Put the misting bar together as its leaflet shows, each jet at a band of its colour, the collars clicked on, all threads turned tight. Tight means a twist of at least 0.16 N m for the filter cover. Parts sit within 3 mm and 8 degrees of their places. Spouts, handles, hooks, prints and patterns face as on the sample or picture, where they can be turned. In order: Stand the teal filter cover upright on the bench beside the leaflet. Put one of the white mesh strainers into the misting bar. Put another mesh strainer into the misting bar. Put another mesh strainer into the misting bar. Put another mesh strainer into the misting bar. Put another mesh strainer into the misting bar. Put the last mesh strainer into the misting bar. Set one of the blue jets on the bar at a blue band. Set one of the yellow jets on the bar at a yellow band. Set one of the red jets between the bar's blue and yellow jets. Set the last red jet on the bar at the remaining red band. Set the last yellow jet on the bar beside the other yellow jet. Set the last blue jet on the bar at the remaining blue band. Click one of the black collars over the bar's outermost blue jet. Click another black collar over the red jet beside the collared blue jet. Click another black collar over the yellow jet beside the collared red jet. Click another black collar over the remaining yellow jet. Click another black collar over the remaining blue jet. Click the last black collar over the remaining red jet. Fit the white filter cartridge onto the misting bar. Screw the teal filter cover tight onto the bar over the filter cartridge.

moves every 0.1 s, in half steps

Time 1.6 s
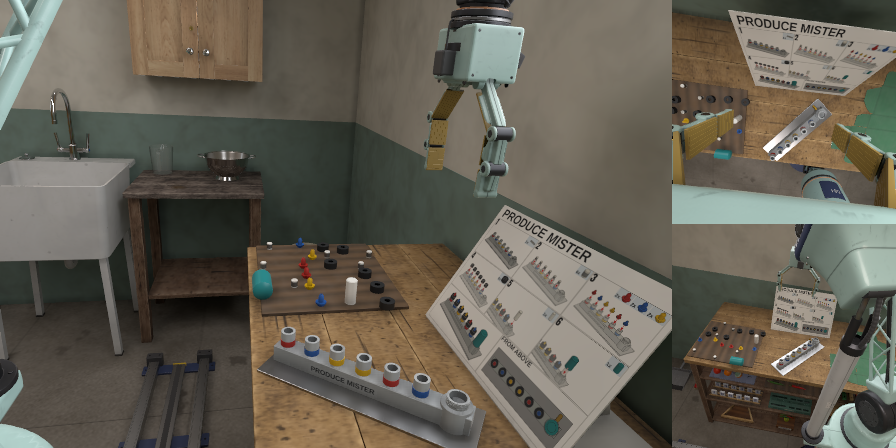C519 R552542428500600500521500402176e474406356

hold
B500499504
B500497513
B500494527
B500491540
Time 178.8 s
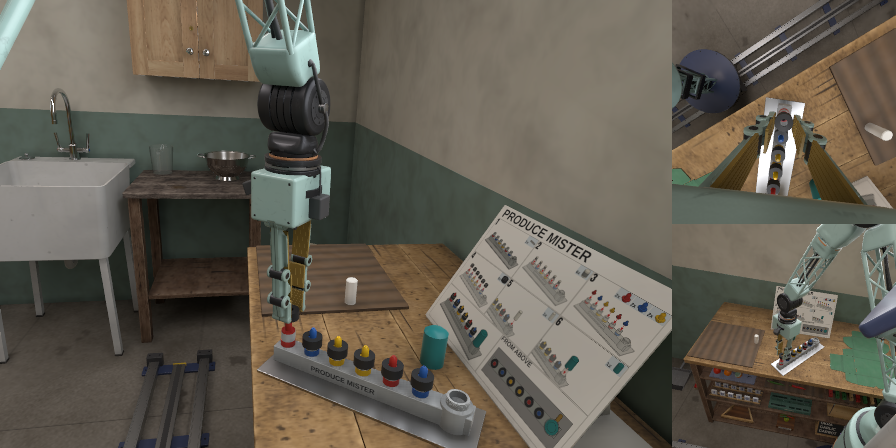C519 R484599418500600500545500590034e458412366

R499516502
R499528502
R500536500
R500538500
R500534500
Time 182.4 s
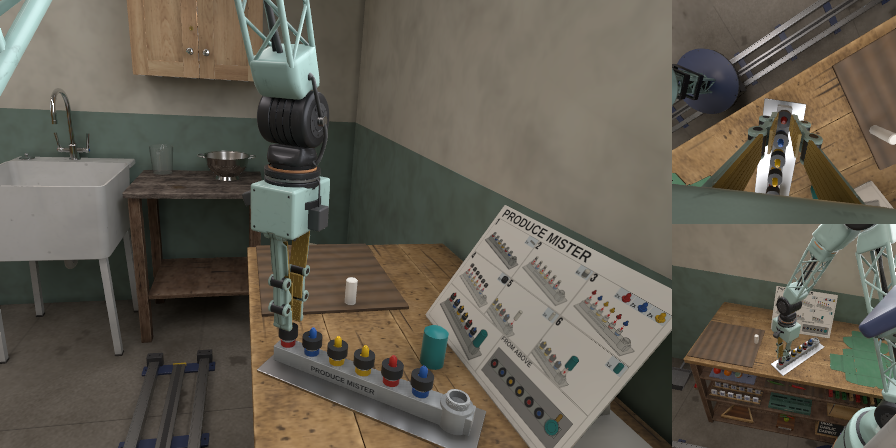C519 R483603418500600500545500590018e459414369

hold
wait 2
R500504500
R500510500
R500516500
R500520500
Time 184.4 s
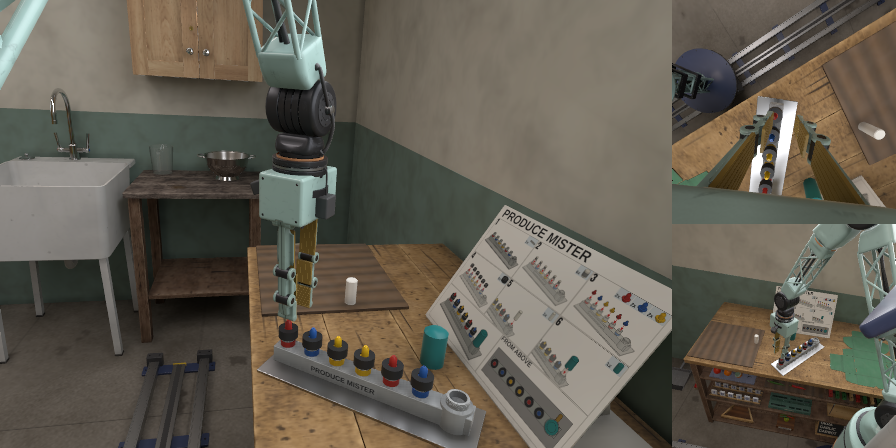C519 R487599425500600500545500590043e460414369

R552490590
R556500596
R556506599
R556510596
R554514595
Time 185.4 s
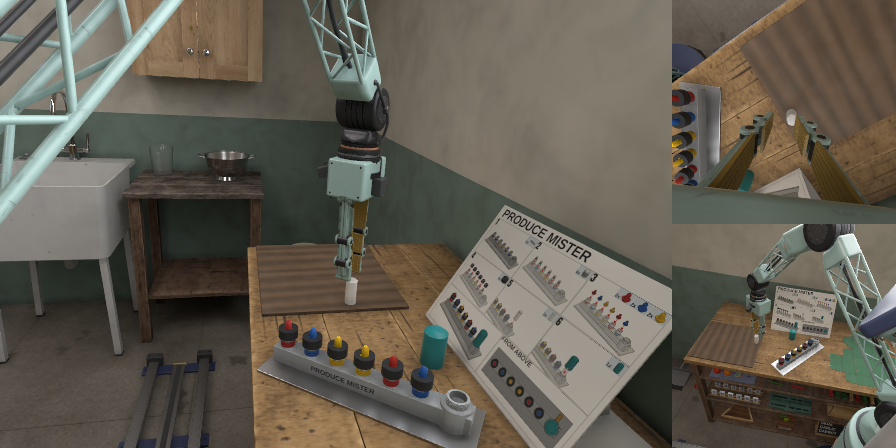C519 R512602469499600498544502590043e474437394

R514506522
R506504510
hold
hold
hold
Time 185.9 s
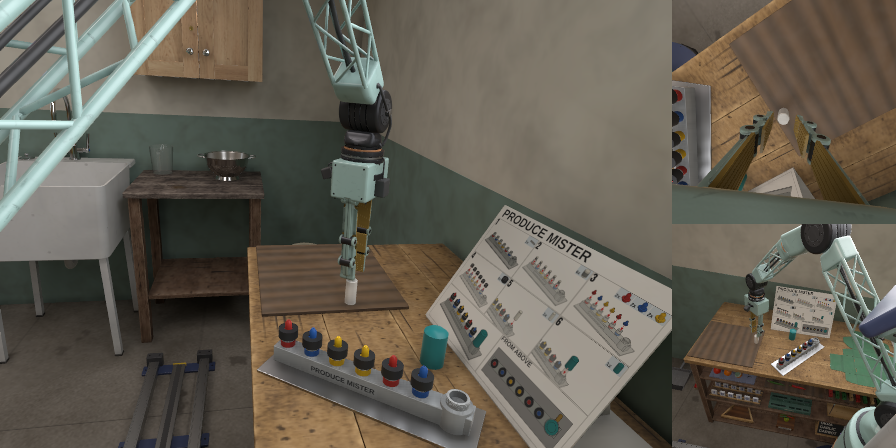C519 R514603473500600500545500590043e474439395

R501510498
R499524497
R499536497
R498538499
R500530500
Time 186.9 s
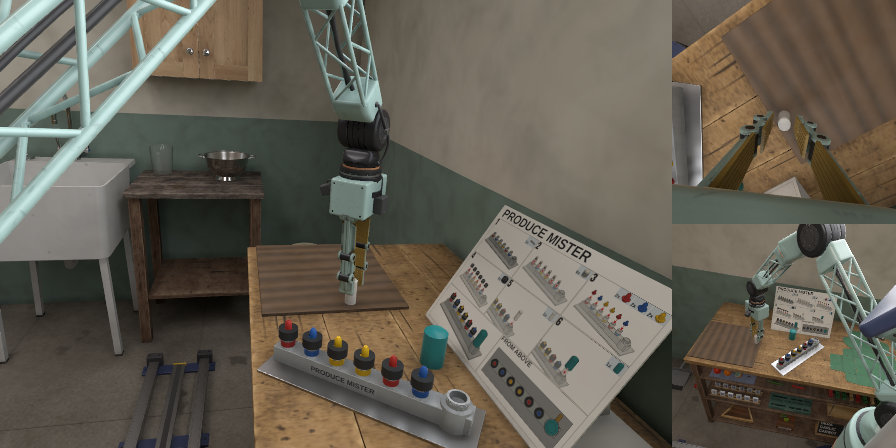C519 R514612472500600500545500590043e476443398

hold
hold
hold
hold
hold
hold
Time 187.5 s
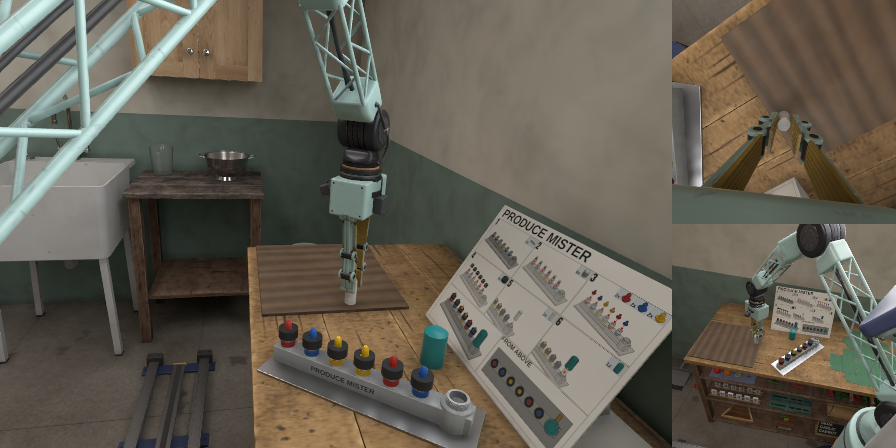C519 R514612472500600500545500590025e476443399

R500500500500500500496
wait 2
R502492496
R505482489
R513468469
R523462444
R531458422
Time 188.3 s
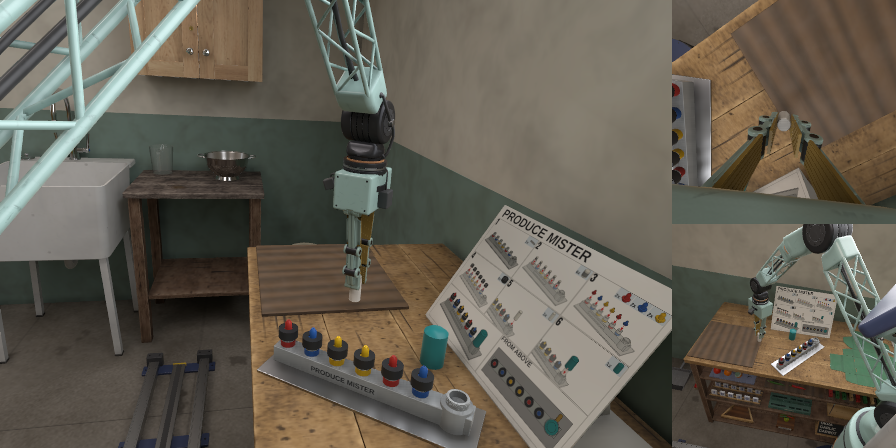C519 R517606466501600500545499590025e477438392

R538460409
R542464405
R544470401
R542476400
R543478398
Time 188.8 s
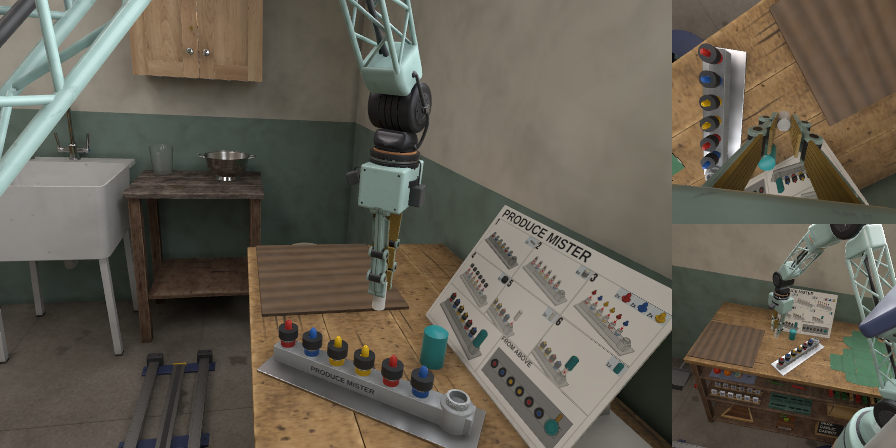C519 R528597441500600502545498590025e481426374

R543480398
R544484397
R544488397
R544492397
R545494398
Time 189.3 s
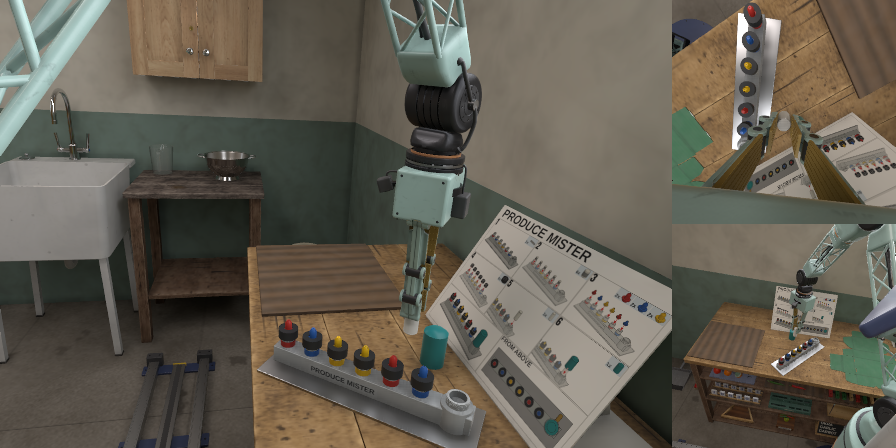C519 R539593414500600502544498590025e487418358

R545498399
R543506403
R538512409
R532516425
R524518443
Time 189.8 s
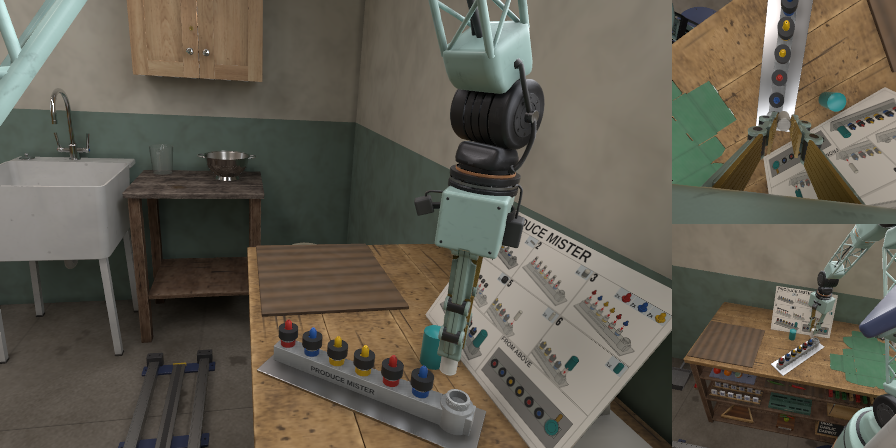C519 R550595389499600502545499590025e494416345

R517518466
R510514480
hold
hold
hold
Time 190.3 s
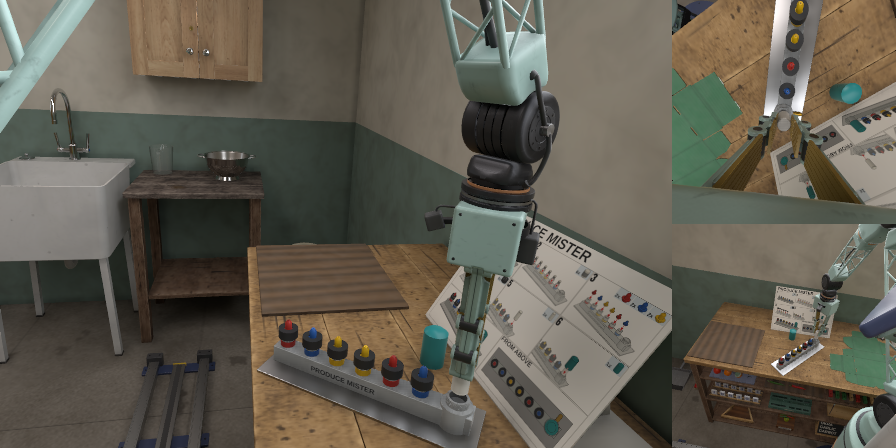C519 R552598384500600500544500590025e496417344

hold
R501506498
R499510497
R499514497
R500514500
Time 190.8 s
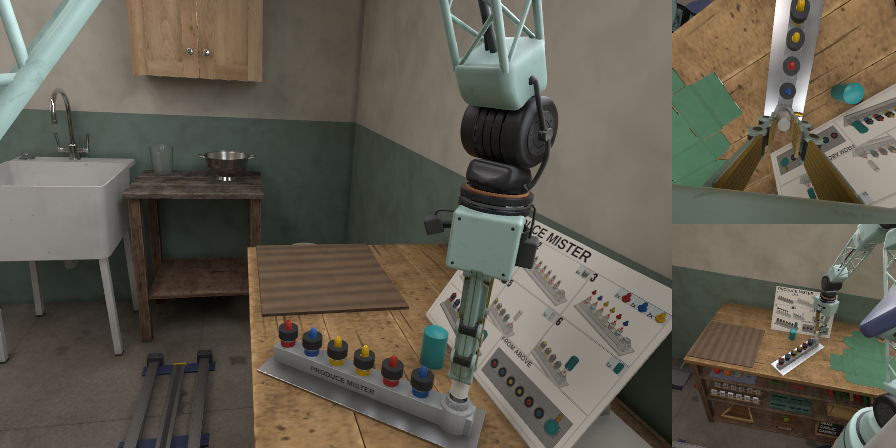C519 R552599384500600500545500590025e497418344

R500516500
R500516500
R500514500
R500510500500500500510
R500506500500500500509
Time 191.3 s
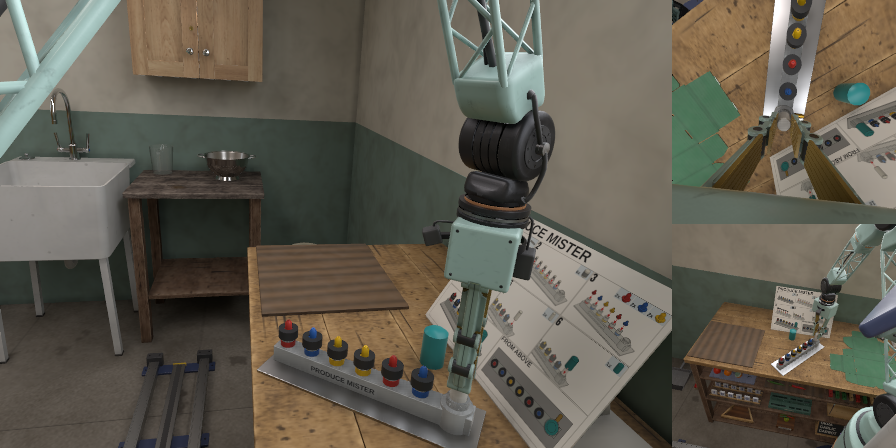C519 R552603384500600500545500590025e500420346

hold
hold
hold
hold
R500486500
R500470500
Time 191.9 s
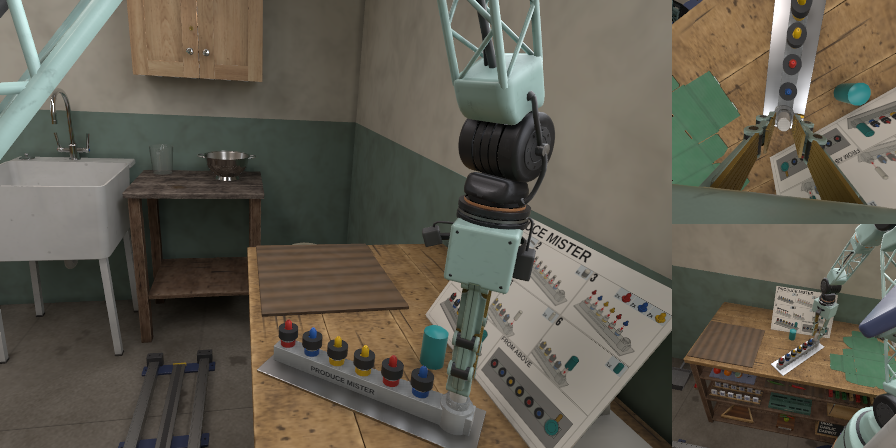C519 R552603384500600500545500590034e499420346

R500456500
R500454504500500500528
R499466515500496500500
R499480529500490500500
R502498541500480500500
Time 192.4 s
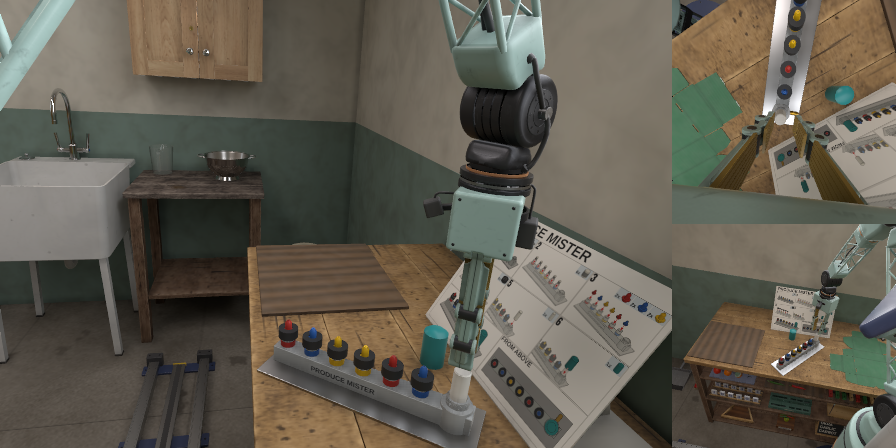C519 R552593387501600500542499591044e493415343

R502504550499470502500
R499508557500464500500
R502510561500462500500
R500514560502460501500
R502516561502460501500
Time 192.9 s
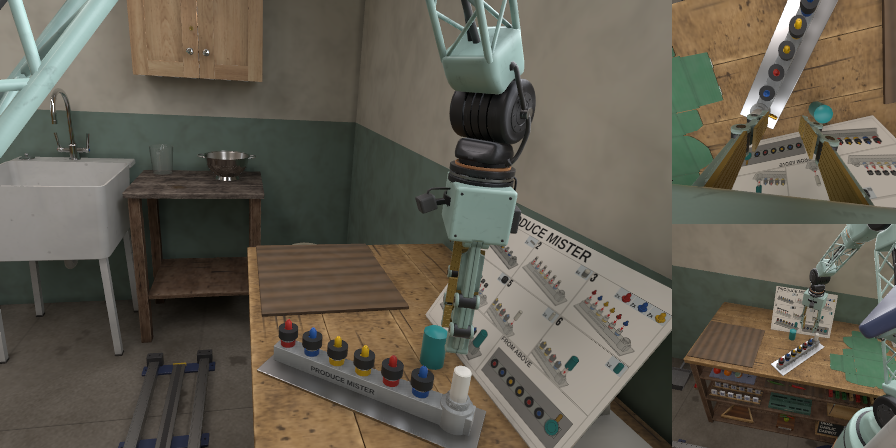C519 R552595402500600499511501599062e495420353

R502516561503460499500
R500516560503460499500
R501518556503462499500
R499516553503464499500
R500514545503470499500
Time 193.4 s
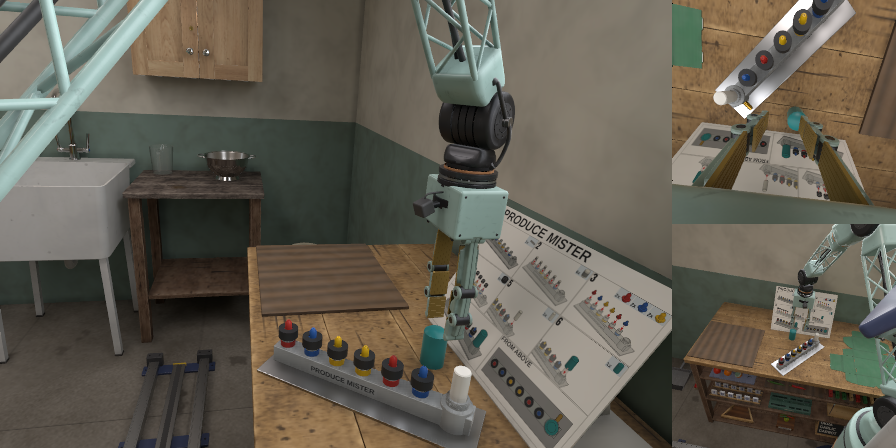C519 R552600417500600499474501597062e496427363

R500512536503476499500
R500510527503486499500
R501508521
hold
R501500503502500501500
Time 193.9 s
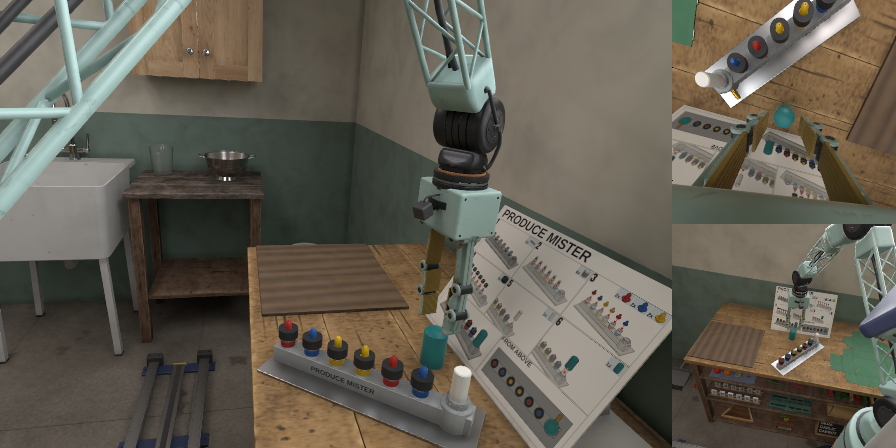C519 R552602424500600499463501593062e497430367

hold
hold
R499514502
R497530501
R498544499
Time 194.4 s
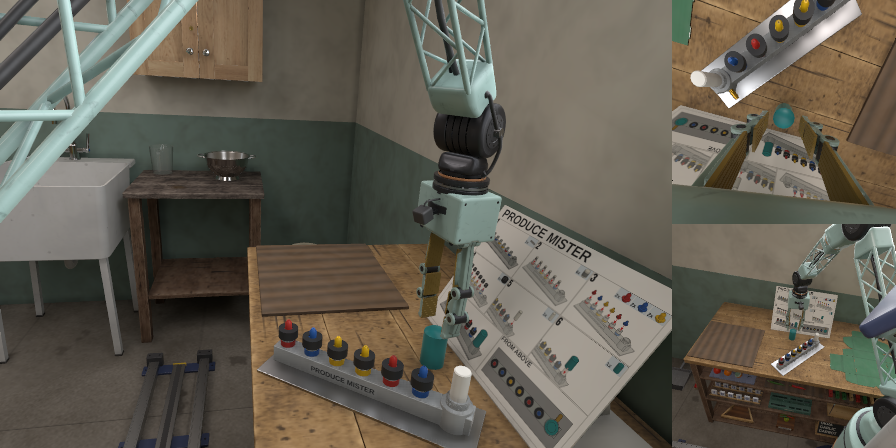C519 R552605424500600500463500593062e498431368

R498546499
R500538500
R498524499
R498510499
hold
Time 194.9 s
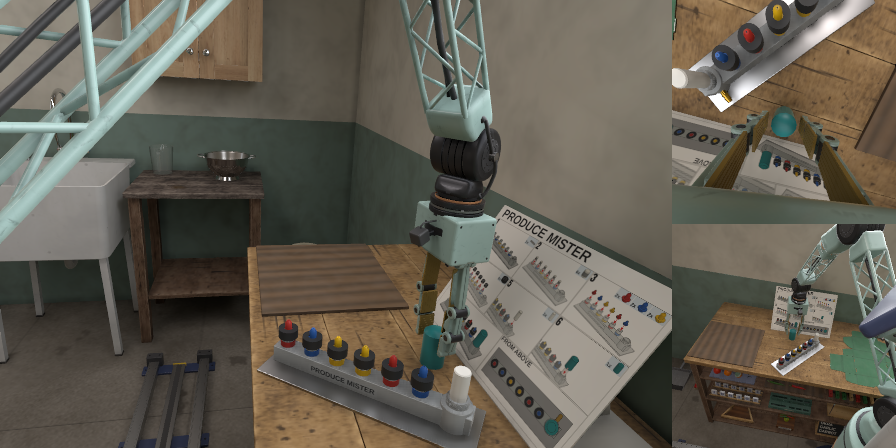C519 R552613424500600500463500593062e501436372

hold
R500500500500500500476
hold
hold
hold
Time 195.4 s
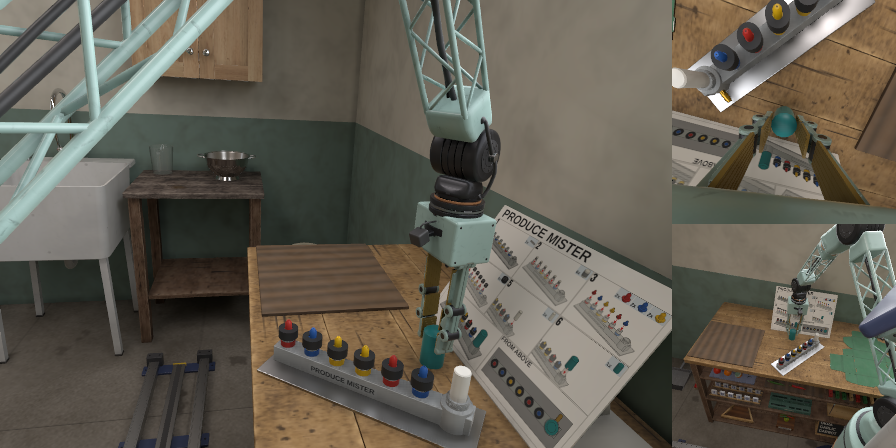C519 R552613424500600500463500593044e501436372

hold
hold
hold
R500500500500500500490
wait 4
R500488496
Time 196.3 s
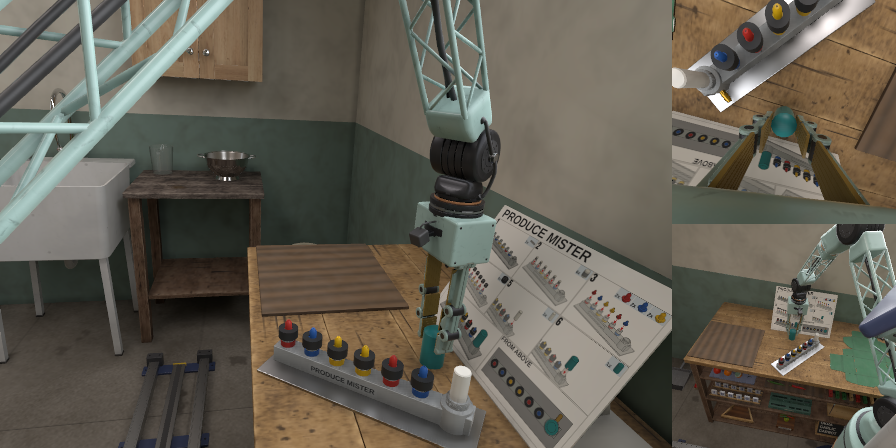C519 R552613424500600500463500593044e501436372

R500474491
R501452476
R500436458
R500422440
R500420427
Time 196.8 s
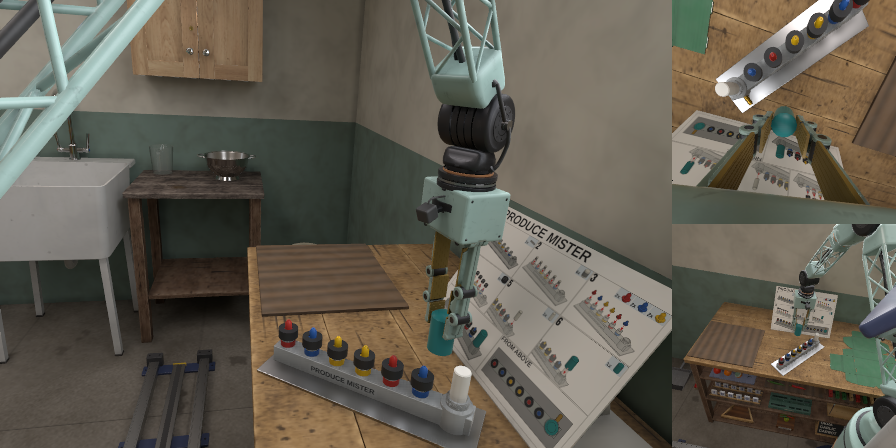C519 R552598413501600501463499593044e496426361

R500426418
R500432413
R501444411
R500458413
R499480424
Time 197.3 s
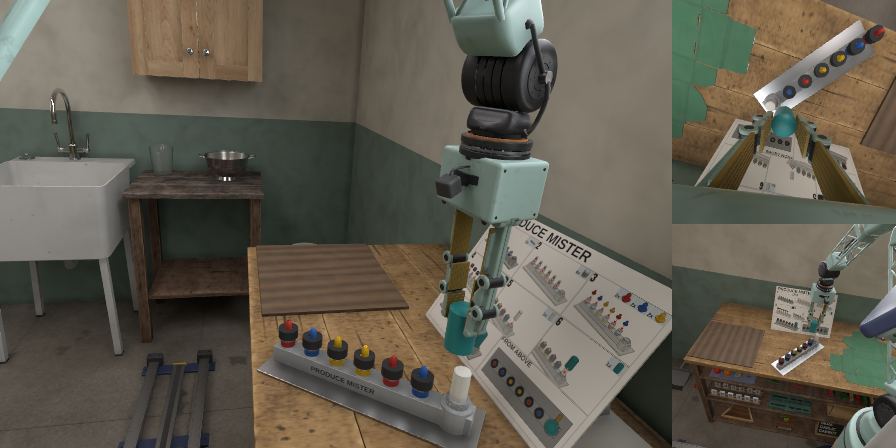C519 R552583391500600502463498593044e488412342

R500500440
R500514462
R501516480
hold
hold
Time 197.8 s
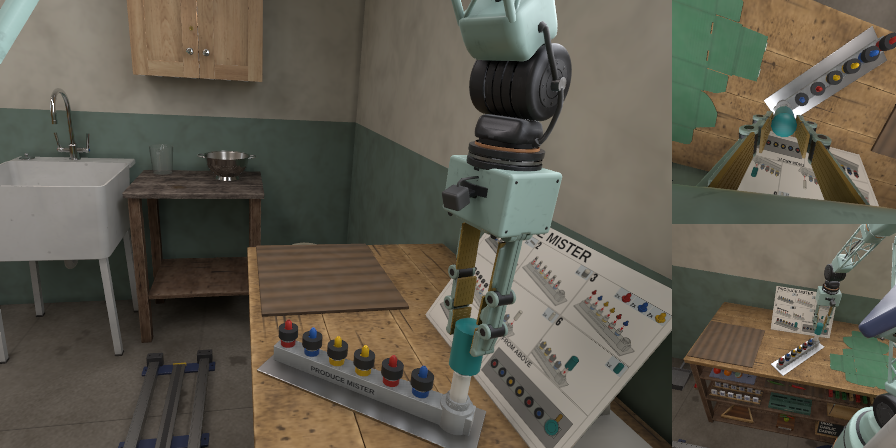C519 R552585384500600500463500593044e489411338

hold
hold
R500506500
R501514498
R503528499
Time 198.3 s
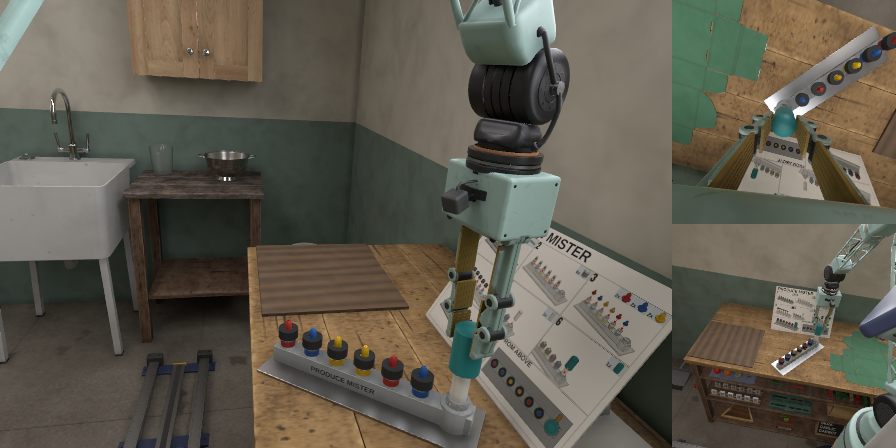C519 R552587384500600500463500593044e490412339

R500536500
R500544500
R500542500
R502536501
R500528500
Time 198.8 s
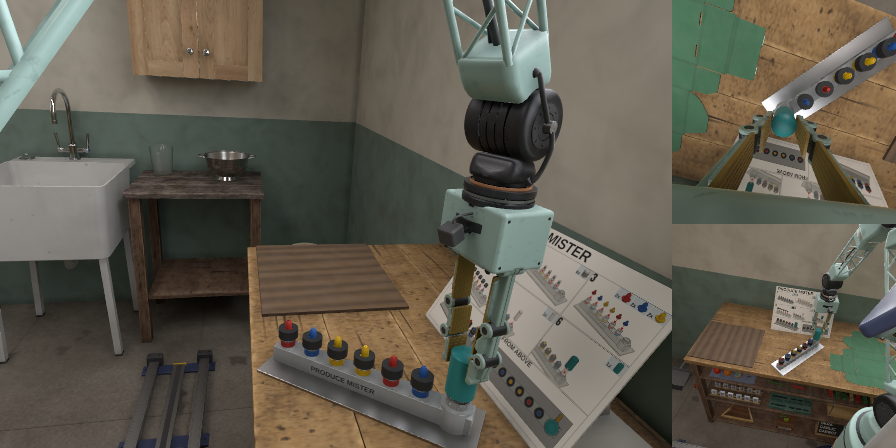C519 R553598384500600500463500593044e496417343

R500520500
R500514500
hold
hold
R500500500
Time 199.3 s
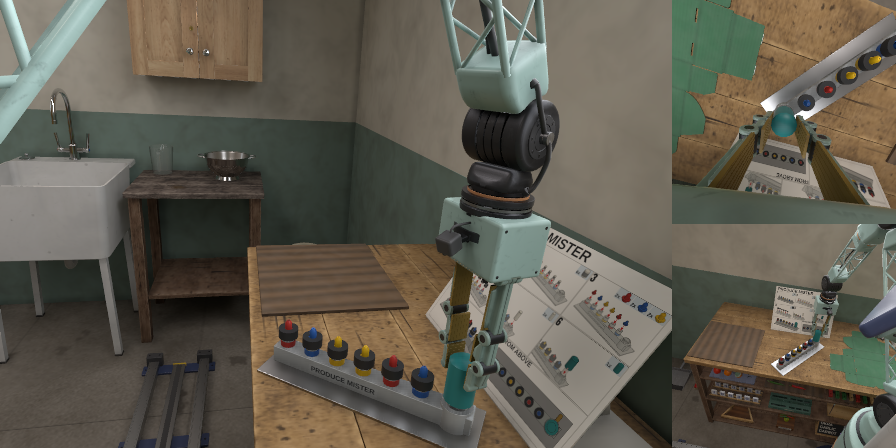C519 R552600384500600500463500593044e498418345

hold
R500500500500502500500
R500500500500520500500
R500500500500542500500
R500500500500562500500
R500500500500576500500
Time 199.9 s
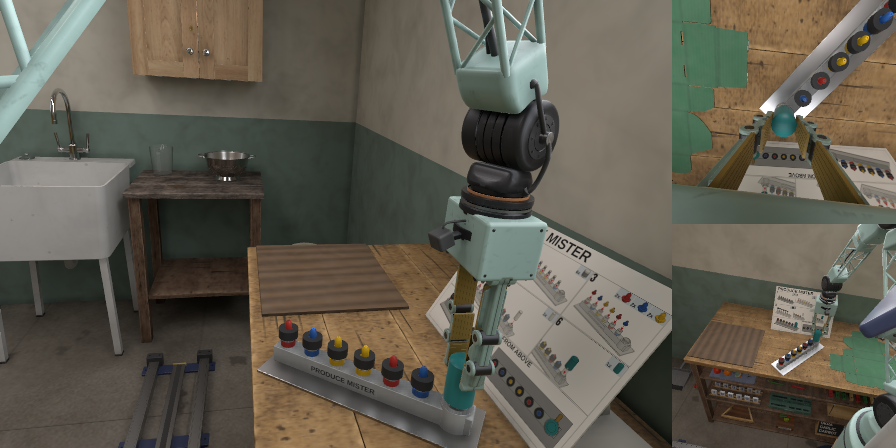C519 R552600384500600500490500600044e498418345

R500500500500582500500
R500500500500582500500
R500500500500582500500
R500500500500582500500
R500500500500582500500
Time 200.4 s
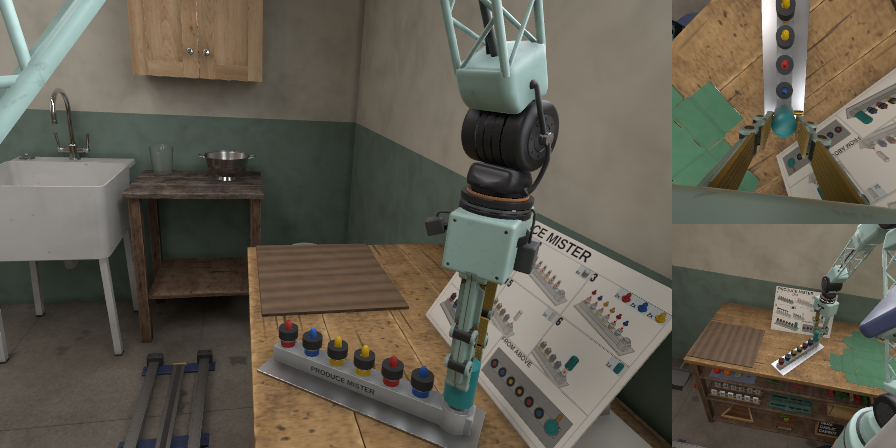C519 R552600384500600500562500579044e498418345

R500500500500582500500
R500500500500582500500
R500500500500584500500
R500500500500584500500
R500500500500582500500
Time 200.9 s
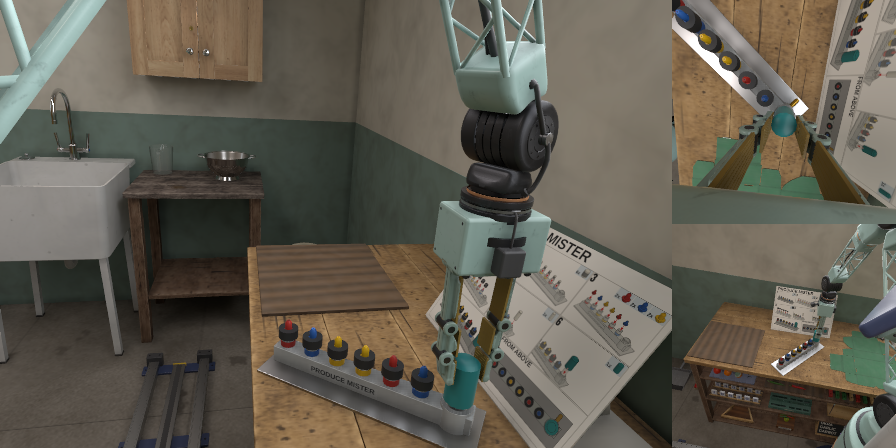C519 R552600384500600500599500513044e498418345

R500500500499582502500
R502500501499582502500
R500500500500584500500
R500500500500584500500
R502502501499582502500
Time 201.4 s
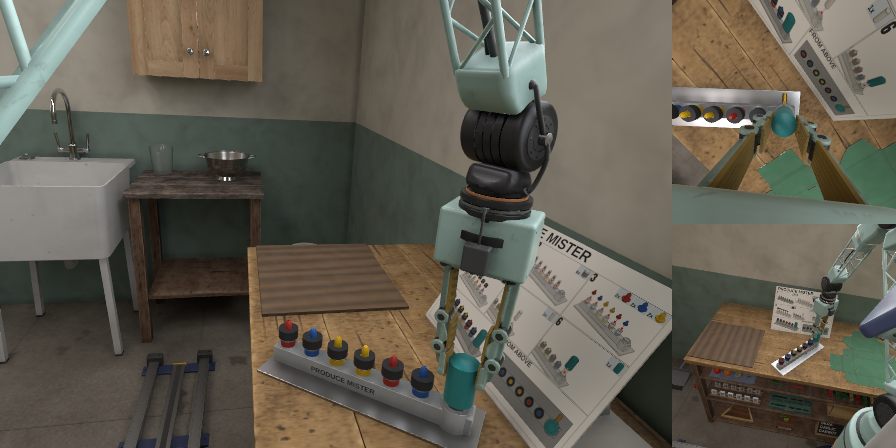C519 R552600384500600500580500440044e498419345

R502502501500582500500
R502502501500584500500
R502502501500584500500
R502502501500582500500
R502502501500582500500
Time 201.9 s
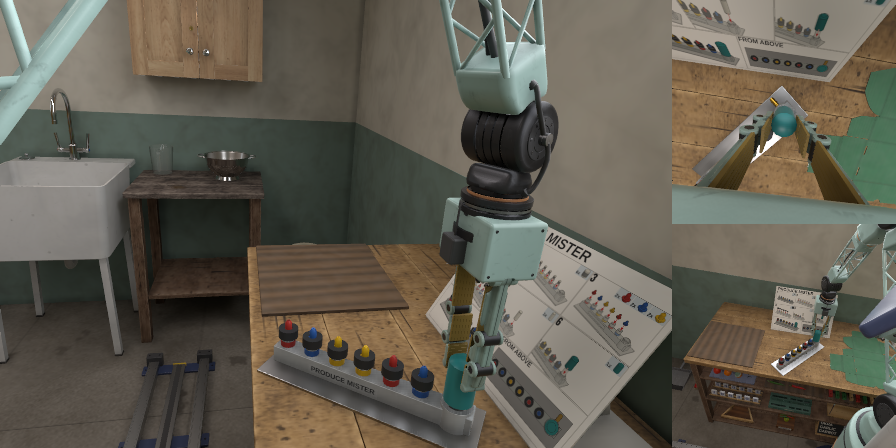C519 R552600384500600500516500401044e498419345

R502502501500584500500
R502502501500584500500
R500502500500582500500
R500502500500582500500
R500502500500582500500
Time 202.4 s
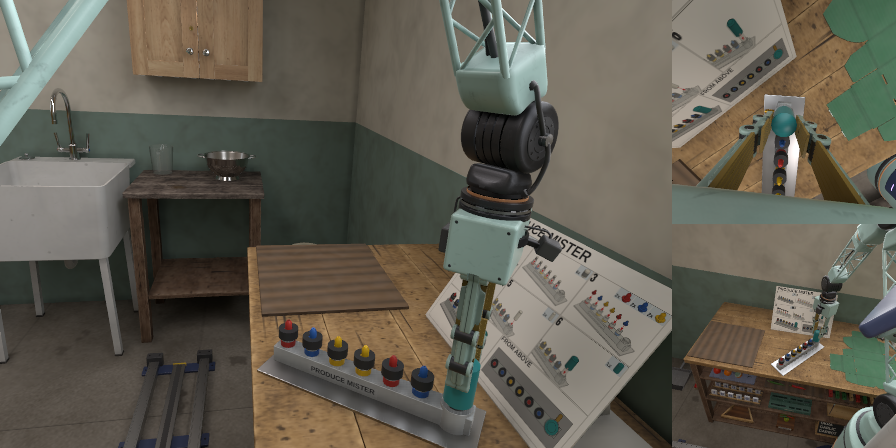C519 R552601384500600500442500418044e498419345

R500502500500582500500
R500502500500584500500
R500502500500584500500
R500502500500582500500
R500502500500582500500
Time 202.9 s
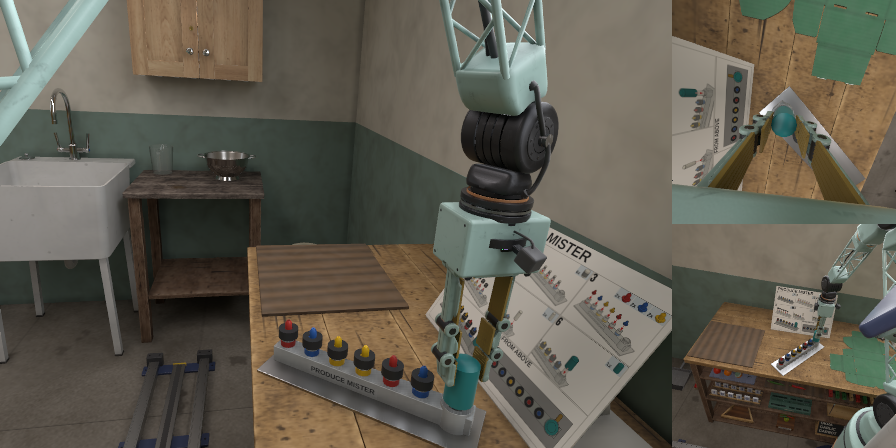C519 R552601384500600500402500482044e498419345

R500502500500584500500
R500502500500584500500
R500502500500582500500
R500502500500572500500
R500502500500558500510
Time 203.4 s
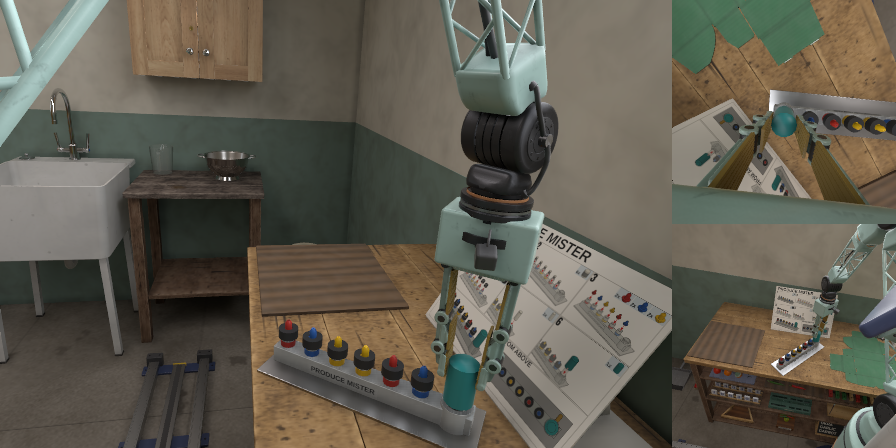C519 R552601384500600500415500553044e498419345

R500502500500536500500
hold
hold
hold
R500498500500484500500
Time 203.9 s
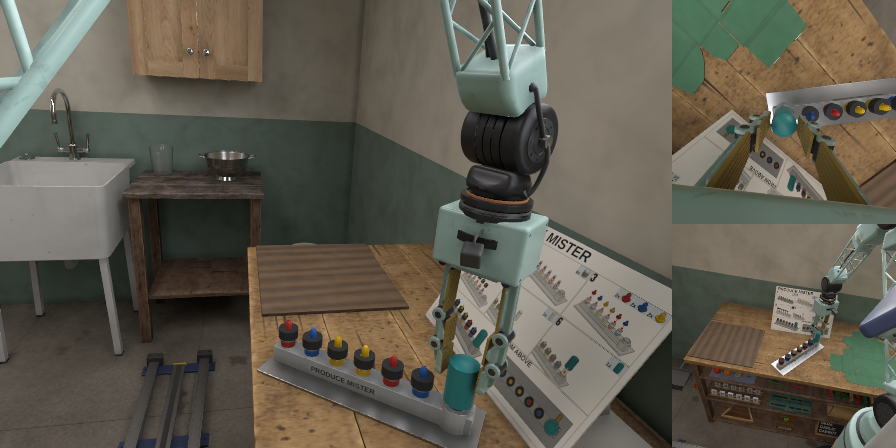C519 R552601384500600500425500566054e498419345

R500500500500462500500
R500500500500442500500
R500500500500428500500
R500500500500420500500
R500500500500418500500
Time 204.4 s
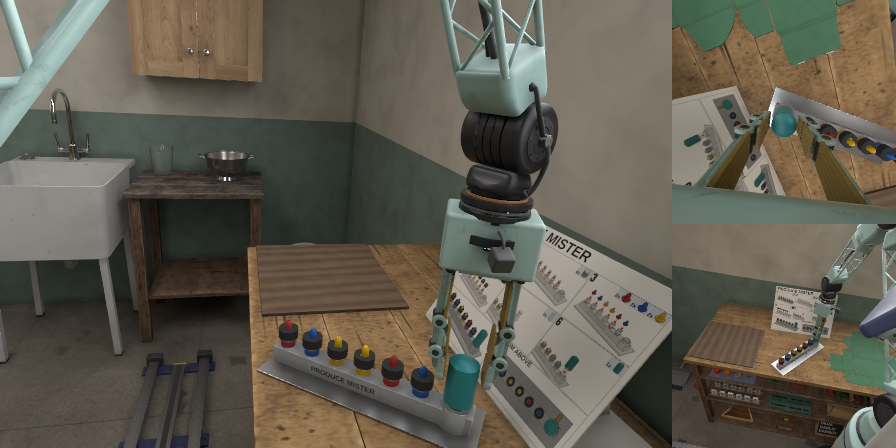C519 R552601384500600500402500518054e498419345

R500500500502418501500
R500500500502418501500
R500500500500420500500
R500500500500420500500
R500500500500418500500
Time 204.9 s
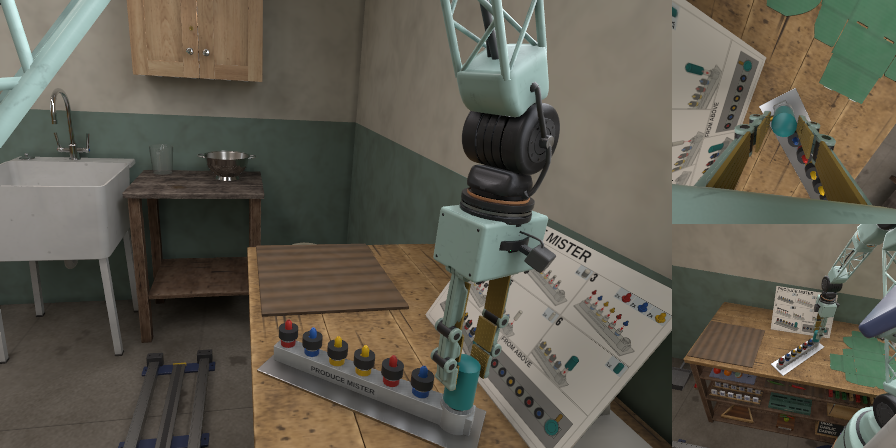C519 R552601384499600500416500445054e499419345

R501500498500418500500
R500500500500420500500
R500500500500420500500
R500500500500418500500
R500500500500418500500
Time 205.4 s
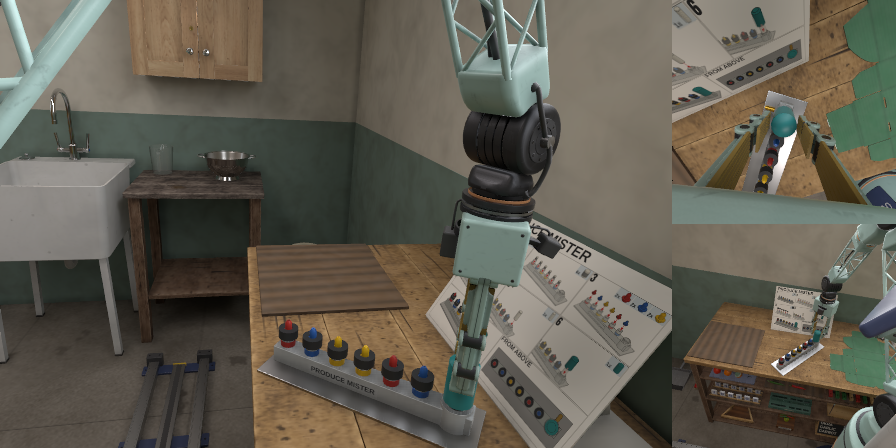C519 R552601384499600500477500403054e499419345

R500500500500420500500
R502500501500420500500
R500500500500418500500
R500500500500418500500
R500500500501420498500
